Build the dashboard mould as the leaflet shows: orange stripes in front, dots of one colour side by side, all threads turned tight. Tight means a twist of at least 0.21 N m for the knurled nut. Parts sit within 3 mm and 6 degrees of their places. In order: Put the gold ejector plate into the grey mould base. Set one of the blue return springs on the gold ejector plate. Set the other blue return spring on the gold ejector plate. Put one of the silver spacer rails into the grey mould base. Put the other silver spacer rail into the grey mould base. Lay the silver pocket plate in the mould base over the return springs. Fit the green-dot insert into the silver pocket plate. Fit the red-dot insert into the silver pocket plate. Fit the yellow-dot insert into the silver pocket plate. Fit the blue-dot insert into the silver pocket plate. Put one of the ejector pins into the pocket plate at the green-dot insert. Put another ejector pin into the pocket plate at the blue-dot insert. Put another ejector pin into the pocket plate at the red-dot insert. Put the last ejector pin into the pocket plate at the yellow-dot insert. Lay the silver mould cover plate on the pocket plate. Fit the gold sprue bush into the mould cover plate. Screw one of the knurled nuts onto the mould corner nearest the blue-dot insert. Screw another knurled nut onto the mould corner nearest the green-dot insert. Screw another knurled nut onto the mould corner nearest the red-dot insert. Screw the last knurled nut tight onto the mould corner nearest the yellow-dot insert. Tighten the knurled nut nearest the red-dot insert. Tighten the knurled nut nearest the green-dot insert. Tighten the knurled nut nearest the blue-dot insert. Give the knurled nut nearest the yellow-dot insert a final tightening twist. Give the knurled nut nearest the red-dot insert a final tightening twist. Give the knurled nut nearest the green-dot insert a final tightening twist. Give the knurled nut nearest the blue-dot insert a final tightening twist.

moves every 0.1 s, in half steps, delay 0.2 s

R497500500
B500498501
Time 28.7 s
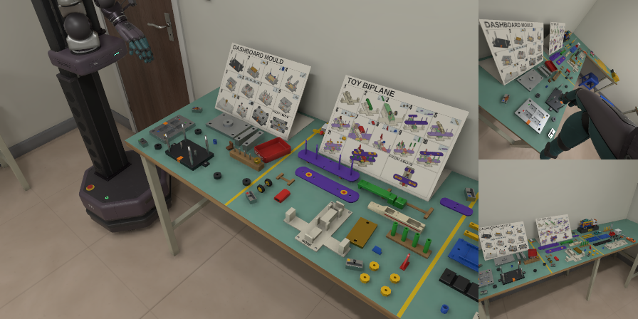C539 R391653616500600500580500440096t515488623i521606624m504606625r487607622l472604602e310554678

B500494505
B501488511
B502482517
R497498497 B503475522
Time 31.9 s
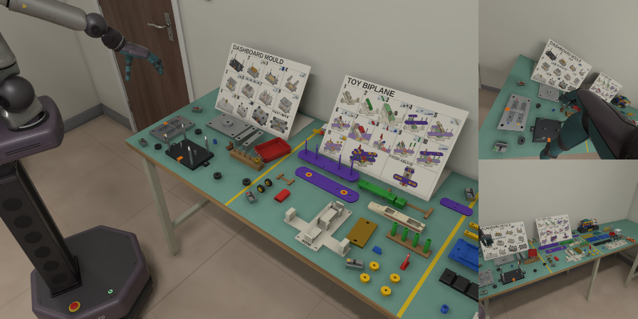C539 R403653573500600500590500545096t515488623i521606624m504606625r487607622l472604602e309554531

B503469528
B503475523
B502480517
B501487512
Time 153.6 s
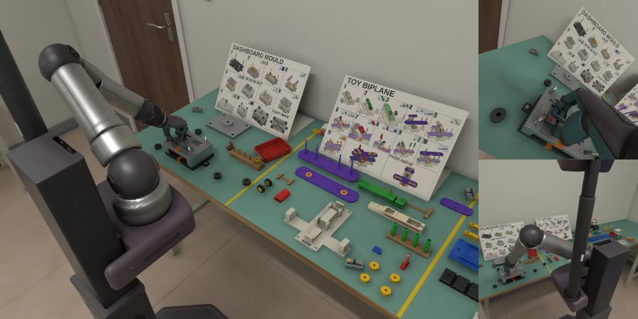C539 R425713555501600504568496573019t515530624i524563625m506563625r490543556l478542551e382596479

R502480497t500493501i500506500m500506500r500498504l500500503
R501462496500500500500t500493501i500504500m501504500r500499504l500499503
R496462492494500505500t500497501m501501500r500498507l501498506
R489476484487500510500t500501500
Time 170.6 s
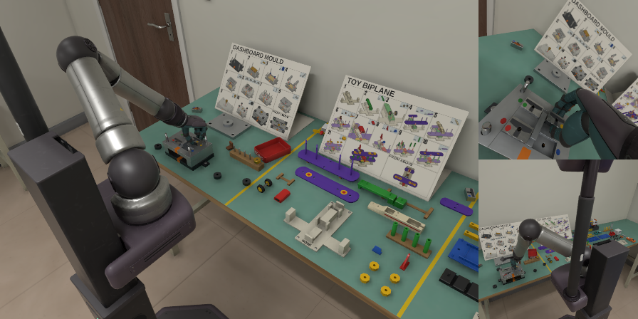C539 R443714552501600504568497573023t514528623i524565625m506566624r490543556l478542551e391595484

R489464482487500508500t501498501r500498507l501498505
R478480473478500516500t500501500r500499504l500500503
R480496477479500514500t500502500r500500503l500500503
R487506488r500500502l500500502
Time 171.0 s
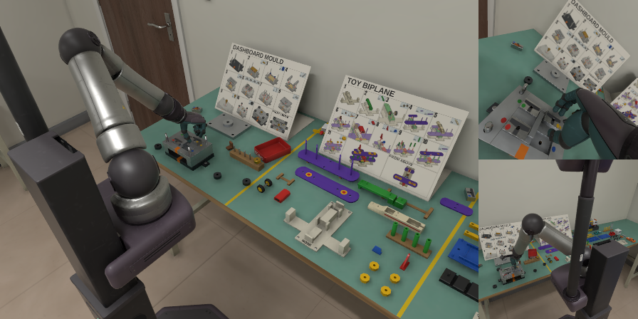C539 R442709551499600500568501573033t515522625i524569625m506570625r490541562l478540555e396589482

R494518495495498504500r500500502
R498526496r500500502l501500501
R501532496i500501501l501500501
R499534494m501501501r500499501
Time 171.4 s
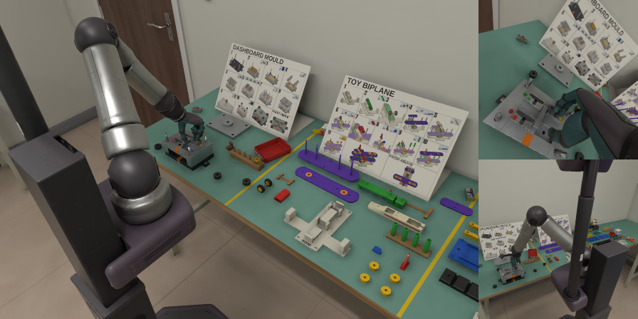C539 R440710549494600493568510573031t515524625i524568624m506570625r490541564l478540558e407584483

R499514492i500503502r500499501l500499501
R496494489m501503503
R490492483i500505502
R489498482i500504501
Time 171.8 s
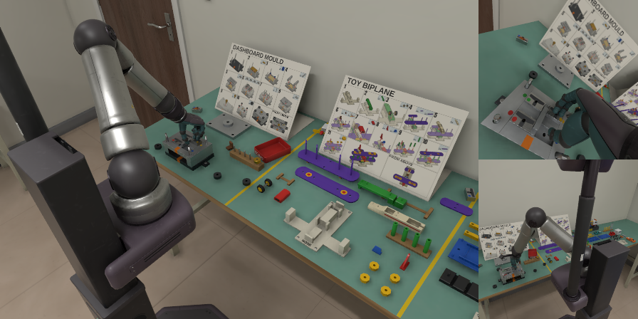C539 R440711549494600494568509573030t515524625i523567625m506569624r490540566l479539559e406585484

R489510484i500500499
R494522488
R496528492m500498500
R496532492i500499500
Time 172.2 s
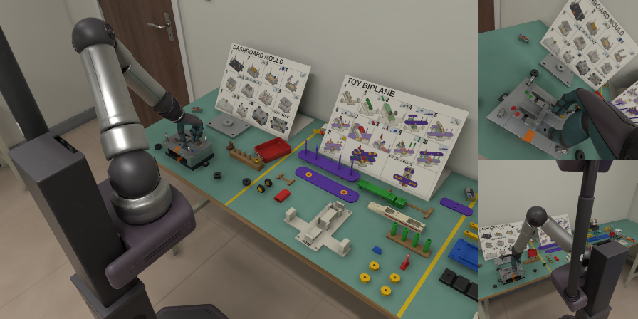C539 R439710548494600493568509573033t515524625i523570625m507572625r490540566l478539559e405584482

hold
R496526492m500501501
Ri501503502m500502502
hold
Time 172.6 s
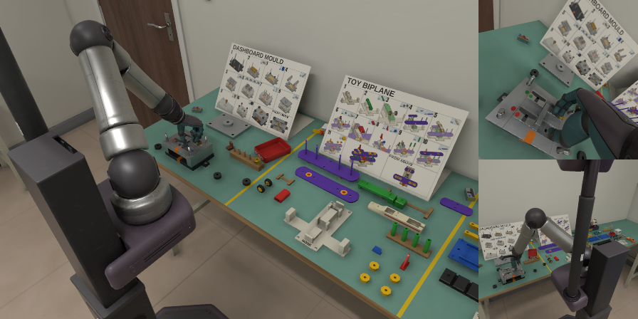C539 R439711548494600494568508573029t515524625i523567624m506568624r490540566l478539559e404585483

Ri501504502m500503502
Ri501505502m500504502
R496516489i501506502
R496500489i502507502m500505502
R498492493
R506492502
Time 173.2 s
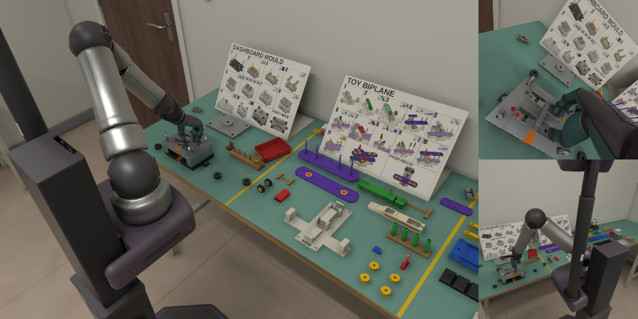C539 R439711548494600494568508573029t515524625i523567625m506568625r490540566l478539559e403586483

R511496508i501504501
R511502506m500499500
R504510501i500501500m500498499
R501520498i499500500m500498499
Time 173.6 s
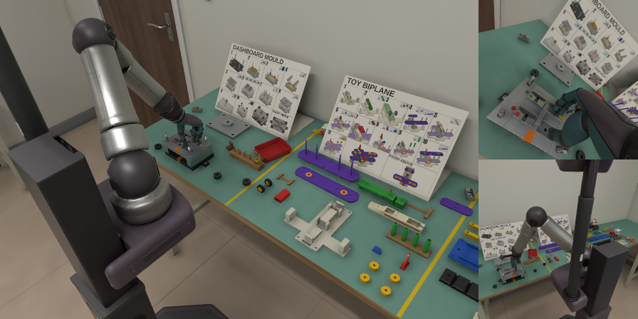C539 R439710548494599492568510573034t515524625i525573626m506572627r490540566l478539559e407584483

R501530496
R499538494i500501500
R499528492
R496502489
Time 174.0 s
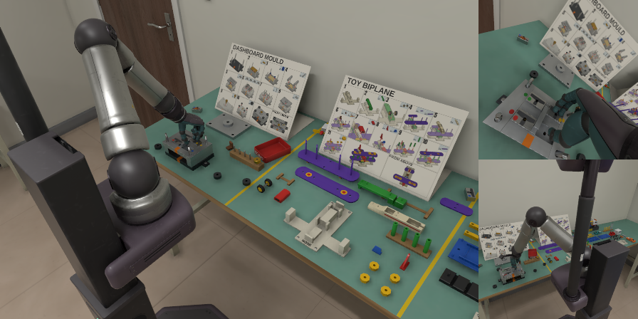C539 R440711549493600493568509573031t515524625i524570626m506570625r490540566l478539559e406585484

R494488485i501504502
R490490480i500504502
R490500483i500501500
R492516487i500498499
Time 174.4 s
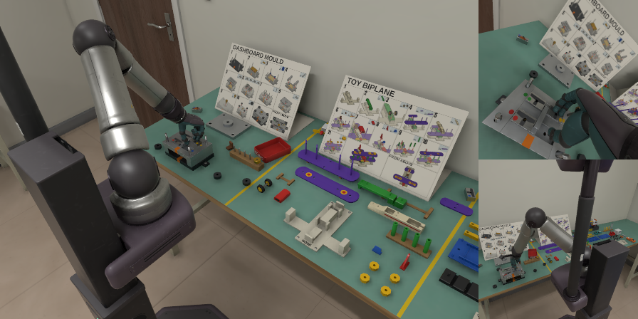C539 R440711549494600493568509573032t515524625i524571626m506570625r490540566l478539559e406585483

R495526494
R498534493i500497500
R496536492i500498500
hold
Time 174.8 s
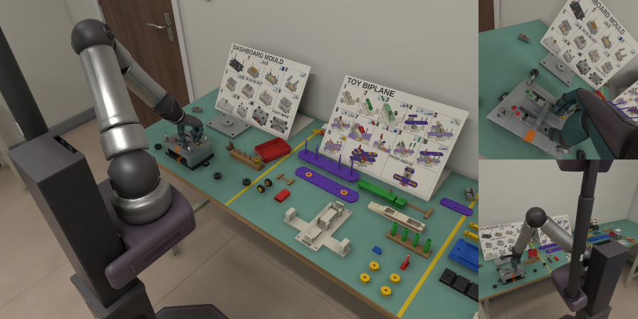C539 R439711548493600493568509573032t515524625i524571625m506570625r490540566l478539559e405585483

Ri500500501
Ri500501502m501504502
hold
Rm501505502
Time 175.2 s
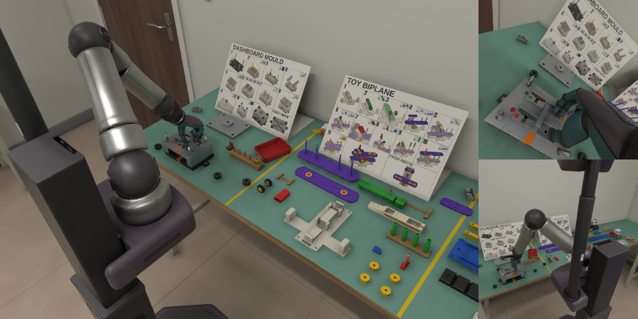C539 R439712548494600495568507573029t515524625i523568624m506567624r490540566l478539559e402586483

R495526486i501502503m500506502
R503492480e536476492
R512454471i501503502m500506502e558444469
R522420467m500502501
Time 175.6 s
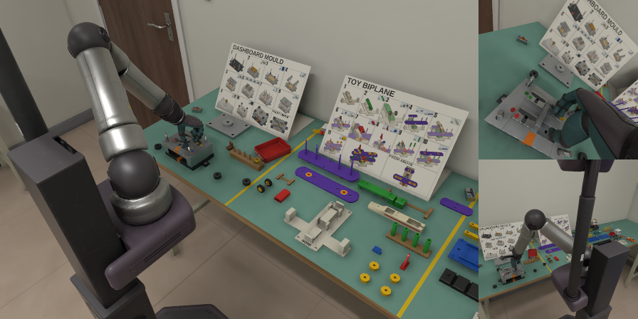C539 R439711548494600495568507573030t515524625i523568624m506568624r490540566l478539559e402586483

R528398473i500500499m500498500
R520422477i500499499m500497499
Rm500497499
hold
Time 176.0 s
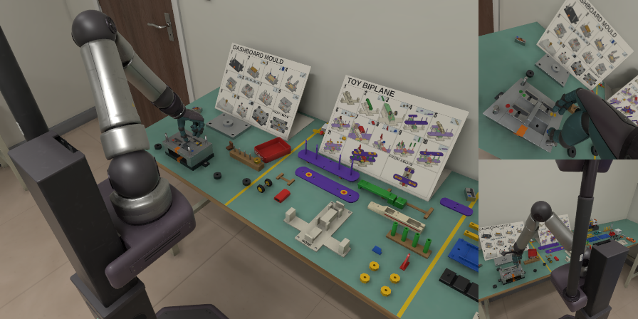C539 R442701544494600493568510573033t515524625i524571626m506573626r490540566l478539559e411576476

hold
hold
hold
hold
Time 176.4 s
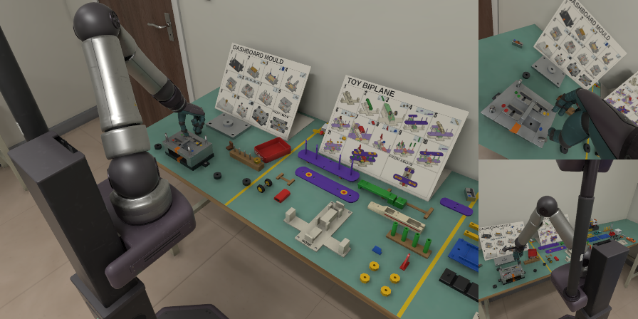C539 R443697543493599492568510573032t515524625i524570626m506570625r490540566l478539559e414572472

B501498500
B504492500
B508482500
B513471500
R505498496 B517461500
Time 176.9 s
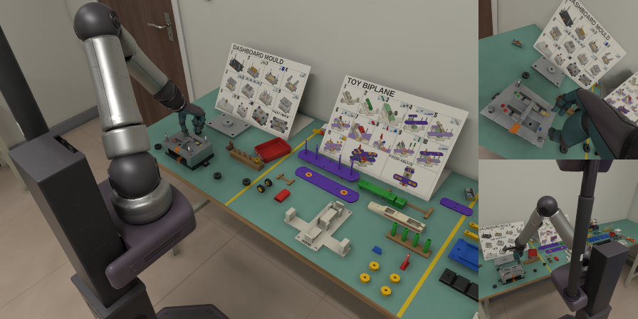C539 R443697542493599492568510573031t515524625i524570626m506570625r490540566l478539559e416572472

B521454500
B524448500
B526443500
B527439500
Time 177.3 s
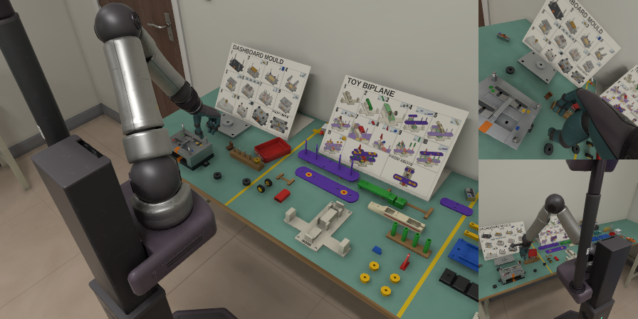C539 R460696537493599492568510573031t515524625i524570626m506570625r490540566l478539559e431572466

B528437500
B528437500
B527438500
B526441501
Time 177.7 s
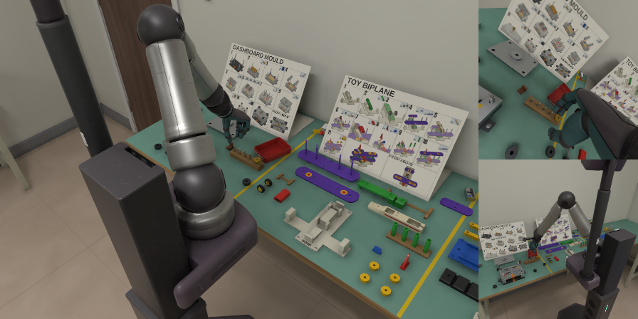C539 R486696528493599492568511573031t515524625i524570626m506570625r490540566l478539559e458572458

B525446501
B522452500
B518459500
B514467500
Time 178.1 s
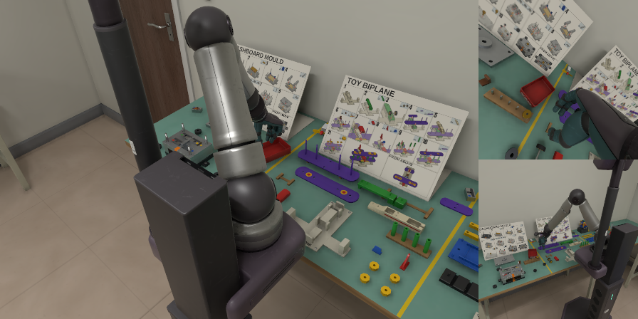C539 R512696519493599492567511573031t515524625i524570626m506570625r490540566l478539559e483572449

B510477500
B506487500
hold
hold
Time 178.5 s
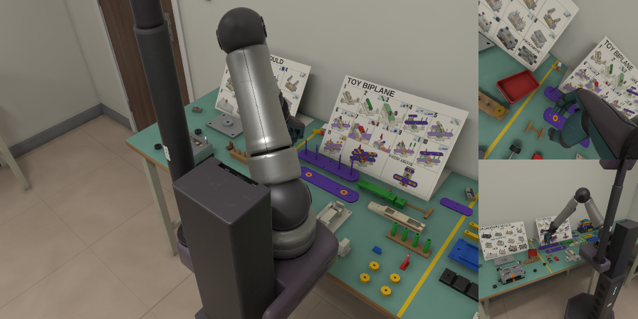C539 R527696513493599492567511573031t515524625i524570626m506570625r490540566l478539559e498572443

hold
hold
hold
hold
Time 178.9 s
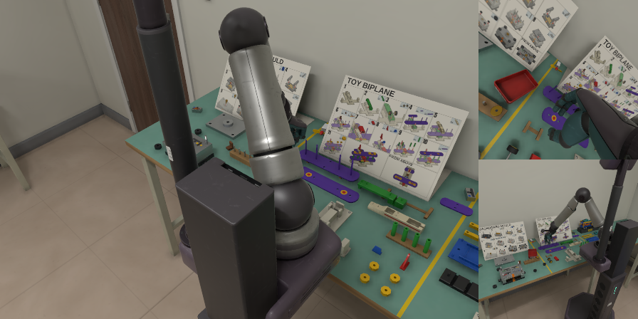C539 R527697513493599492567510573031t515524625i524570626m506570625r490540566l478539559e499572443

hold
hold
R536494479501498498500t500491500i500509500m500509500
R573490463501494498500t500488500i500512500m500512500
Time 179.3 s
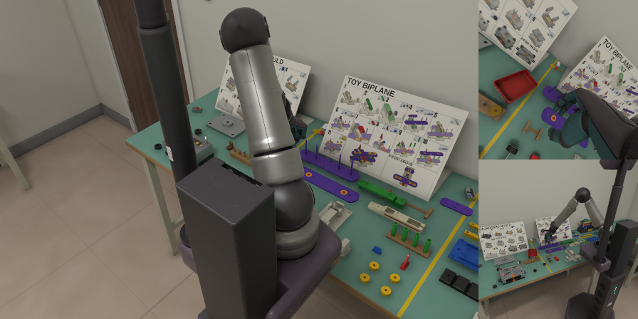C539 R528697513493599492567511573031t515524625i524570626m506570625r490540566l478539559e500572443

R616490442503490500500
R636494432504488498500
R648498426504486498500
R652498424505486496500
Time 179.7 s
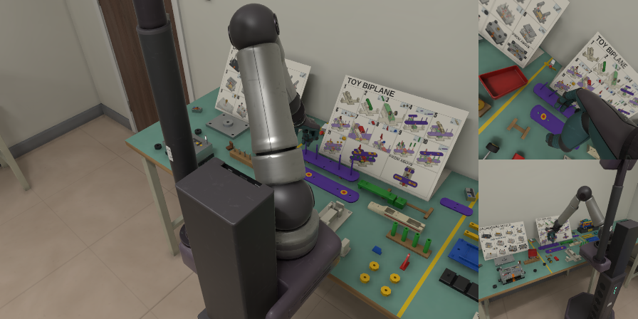C539 R540695507494600492565510576054t515513625i524581626m506581625r490540566l478539559e504570441

R653498423505486496500
R651500423505484496500
R651500423505484496500e635498454
R652498424505484496500e636504442
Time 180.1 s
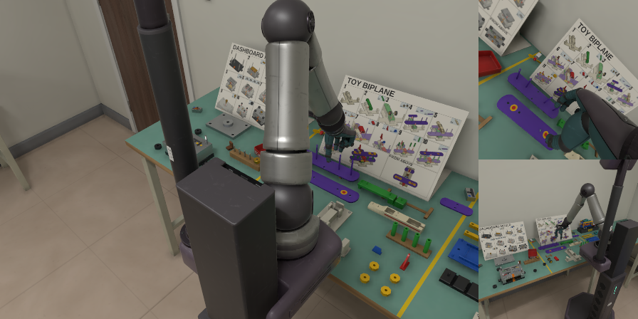C539 R569696494497600495558506582055t515512625i524582626m506582625r490540566l478539559e526568437

R655498424507484498500e629510439
R655498424507484498500e614518445
R655498421506484499500e596526459
R652500422504484498500
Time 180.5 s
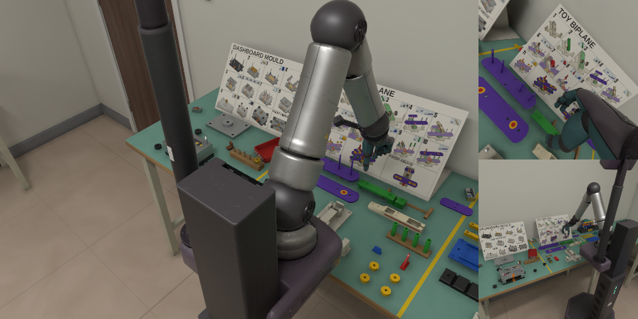C539 R591695483499600498550503586055t515512625i524582626m506582625r490540566l478539559e543568430

R652500422504484498500
R653500427504484498500
R657500435505486496500
R661500446504486498500
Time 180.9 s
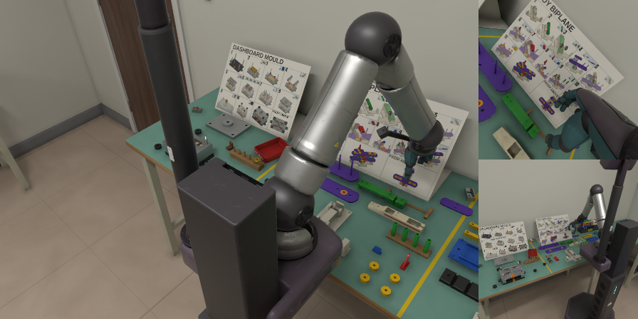C539 R617696471500600500542500591055t515512625i524582626m506582625r490540566l478539559e558573425

R662500467504490498500
R660500493504492498500
R646504535
R629512567501498498500
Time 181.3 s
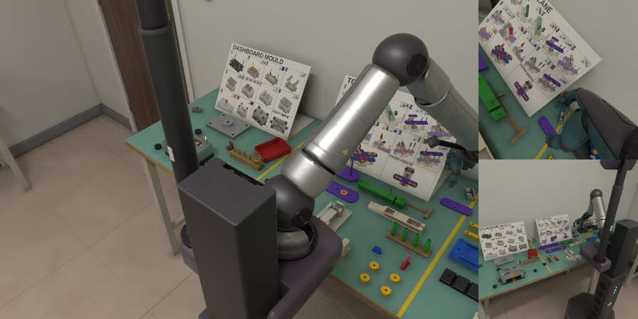C539 R644696463500600503535497594055t515512625i524582626m506582625r490540566l478539559e572584424

R598546579e558622533
R569584572e554626525
R538608546
R519604524
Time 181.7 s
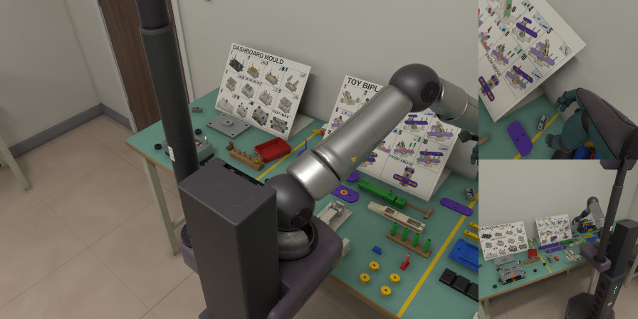C539 R665700473500600503533497594055t515512625i524582626m506582625r490540566l478539559e583602429

R504572511
R499536504
R499510502
hold
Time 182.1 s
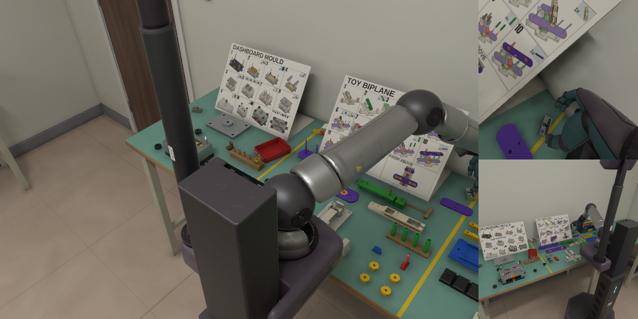C539 R669716477501600503534497594055t515512625i524582626m506582625r490540566l478539559e590619431

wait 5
R497498500
hold
hold
R498518496500490500500
R498538493500480500500
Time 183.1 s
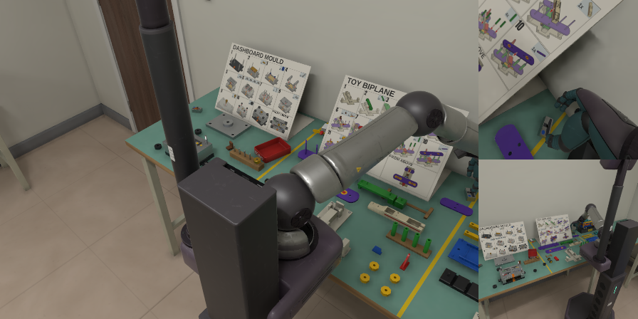C539 R669717478501600503534496594055t515512625i524582626m506582625r490540566l478539559e590619431

R498552493500480500500
R498552496t500506500i500495500m500495500
R498540499
R498528499t500506500i500495500m500495500
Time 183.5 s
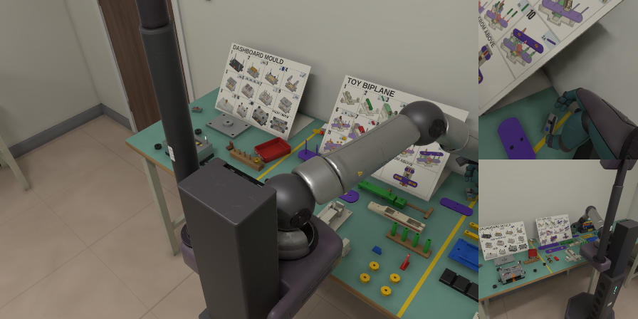C539 R669723477501600503525497597055t515512625i524582626m506582625r490540566l478539559e592625430

R498514499t500505500i500494500m500495500
Ri500494500m500495500
Rt500499500i500497500m500495500
Rt501510498i499495499m500496499r500500499
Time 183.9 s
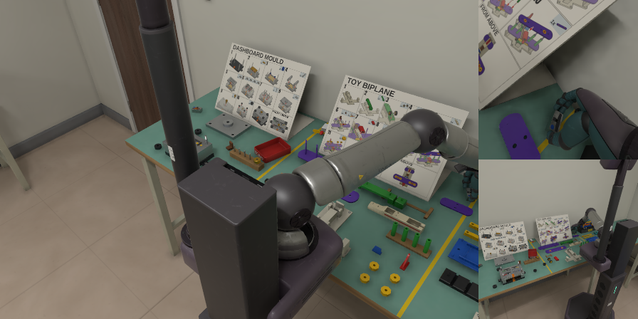C539 R669728477501600504524496597042t515518625i524575626m506575626r490540566l478539559e593630430

Rt502521495i499491498m500492497r500500497l501501498
Rt503530492i498488497m500489496
Rt502528492i498487497r500500497l501501497
Rt502528492i498486497m499487496r500500497
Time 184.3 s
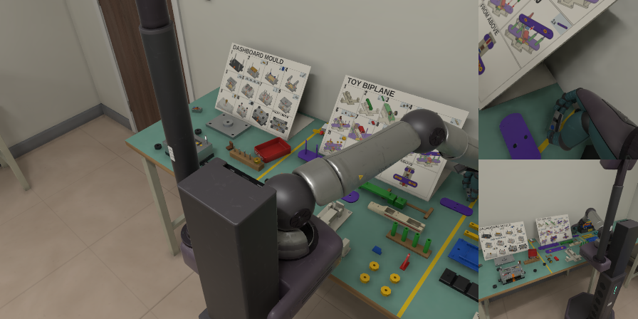C539 R669728477501600503524496597039t515519624i524573625m507573625r490540564l479539558e593630430

Rr500500497l500500498
Rr500500497l500500498
hold
Rr500501497l500501498
R498480499
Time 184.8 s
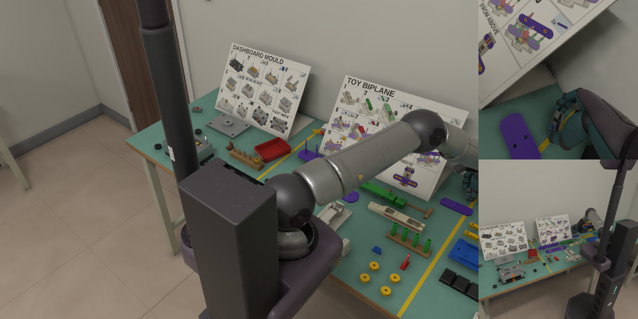C539 R669728477501600504524496597039t515520624i523573625m506573625r490540560l479540555e593630430

R498450499l500501498
R495410496r499501498l500501498
R486380489e477404498
R466372475500496500500e468384489
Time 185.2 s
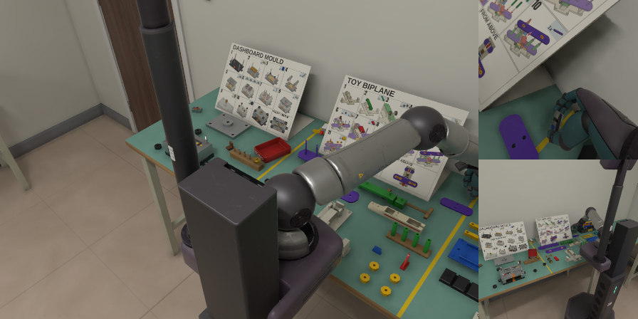C539 R669724477501600504525496597039t515520624i523573625m506573625r490541558l478541552e593628430

R445378456500492500500r500502499e463374480
R425400436500486500500
R409426421500482500500
R397452410499480502500
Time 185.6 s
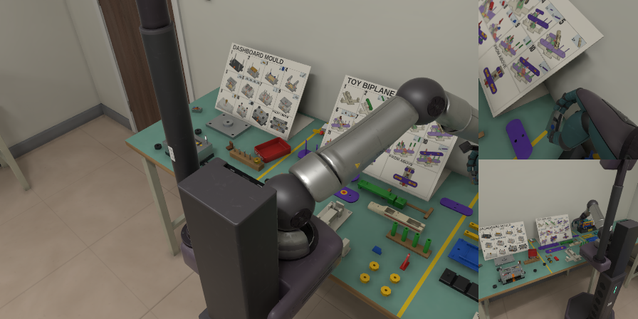C539 R662702471501600504521496598039t515520624i523573625m506573625r490543556l478542551e586604427

R389474404499480502500
R386488402499480502500e463426450
R386496402499478502500
R388498403500478500500
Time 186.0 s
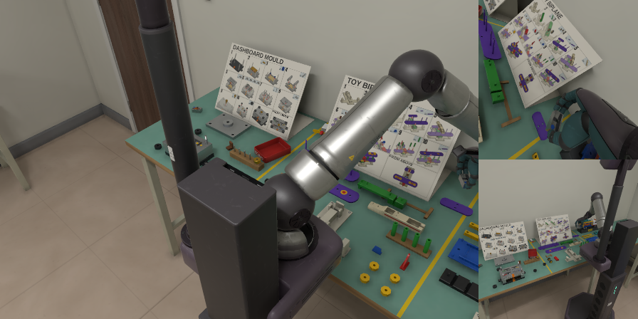C539 R647696458501600503512496599039t515520624i523573625m506573625r490543556l478542551e580591422

R386498402502478501500
R386498402500480503500
R386500402500480503500
R394500408499482502500
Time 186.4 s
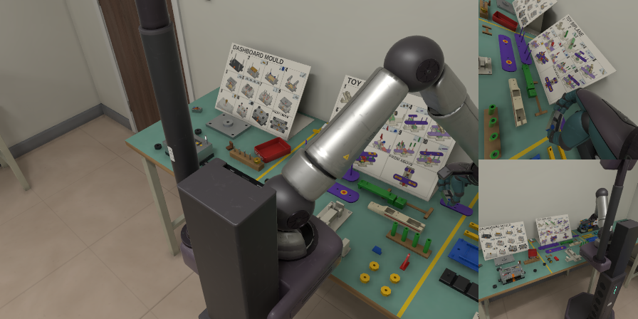C539 R628695442501600504499496600039t515520624i523573625m506573625r490543556l478542551e574581414

R402500414500484500500
R425498433e481476468
R454500461499494502500t501527493e490486477
R480500483e497496490
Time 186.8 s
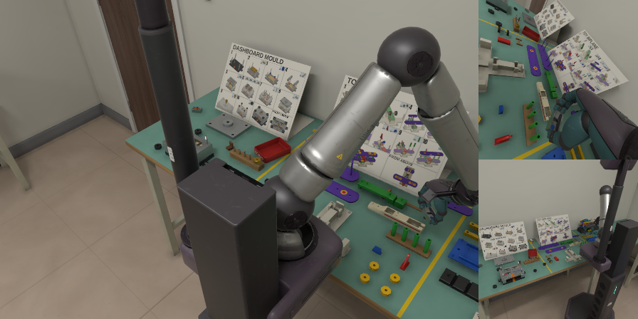C539 R611696427500600504489496599039t515520624i523573625m506573625r490543556l478542551e568574407

hold
hold
hold
B499502500
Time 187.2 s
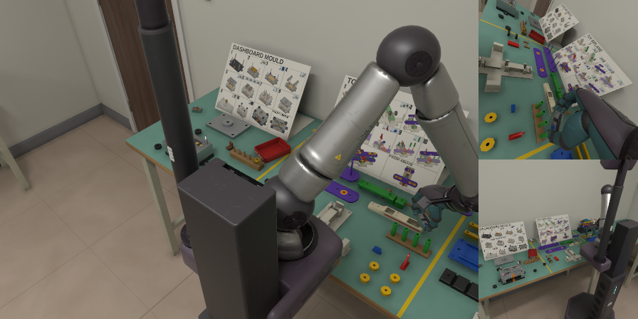C539 R607696423499600503488497599039t514520624i523573625m506573625r490543556l478542551e567572405

B498508500
B495516500
B492525500
B490533500
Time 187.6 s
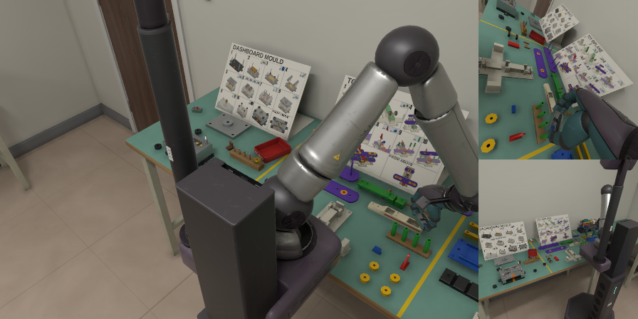C539 R606696424499600503488497599039t514520624i523573625m506573625r490543556l478542551e566573405

B488540499
B486546499
B484552499
B482558500
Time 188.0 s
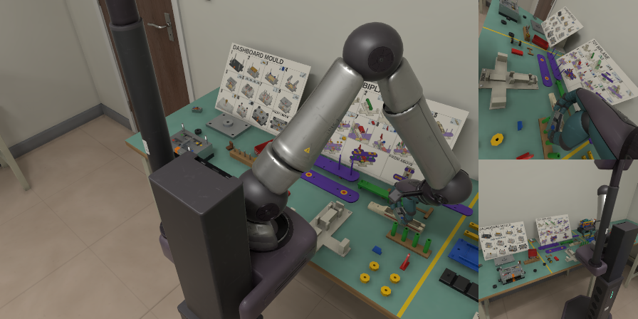C539 R592696431499600503488497599039t514520624i523573625m506573625r490543556l478542551e554572411

B481562500
B480565499
B479568499
B479569499
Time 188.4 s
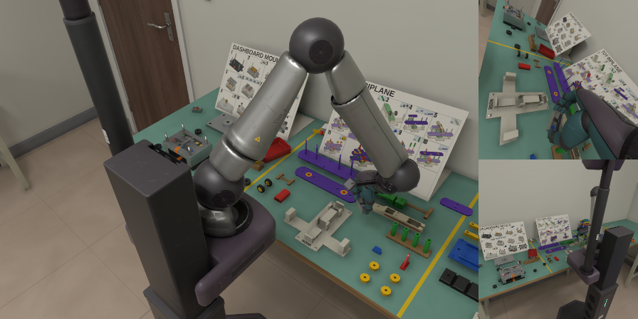C539 R569696442499600503488497599039t514520624i523573625m506573625r490543556l478542551e531572422

B479569499
B479568499
B479567500
B480564500
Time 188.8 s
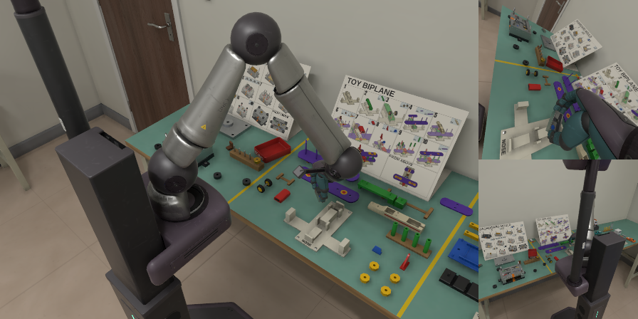C539 R542696455499600503488497599039t514520624i523573625m506573625r490543556l478542551e504573435

Rt503528492i499486497 B482560499
B484554499
B485549500
B487542500
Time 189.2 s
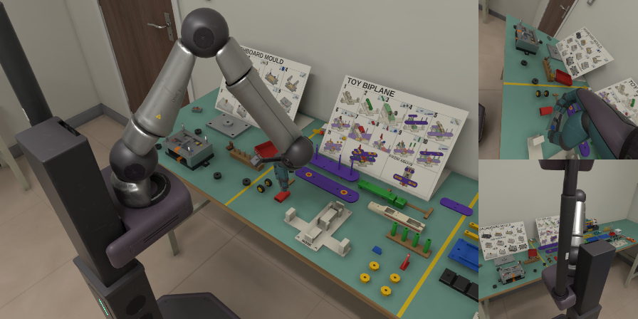C539 R516696468499600503489497599039t514520624i524573625m506573625r490543556l478542551e479573448

B489536499
B491528499
B494520500
B497511500
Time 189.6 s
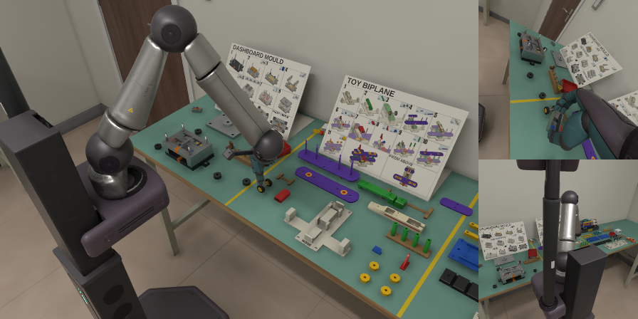C539 R500696476499600503489497599039t514520624i524573625m506573625r490543556l478542551e462573457

hold
hold
hold
hold
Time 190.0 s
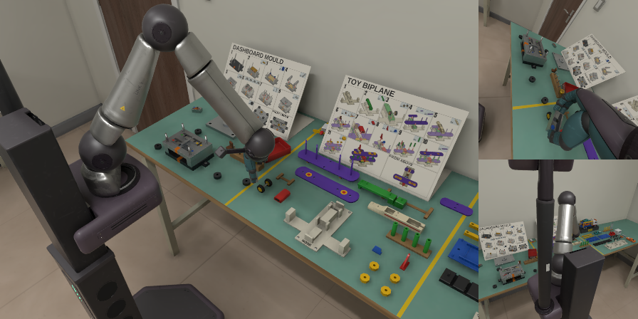C539 R497696478499600503489497599039t514520624i524573625m506573625r490543556l478542551e456573459

hold
R494534501
R494574501
R493612500500498500500
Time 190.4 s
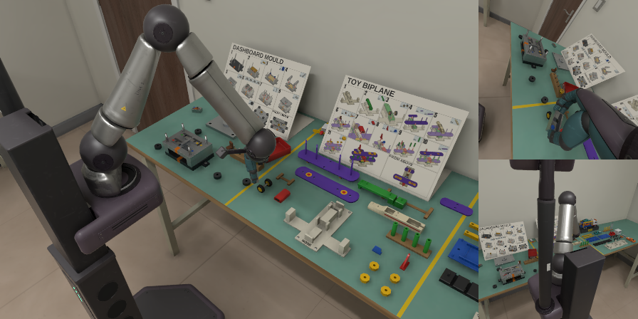C539 R497696477499600503489497599039t514520624i524573625m506573625r490543556l478542551e457573459

R496626499
R497622498
R496606499501500498500
R497568498
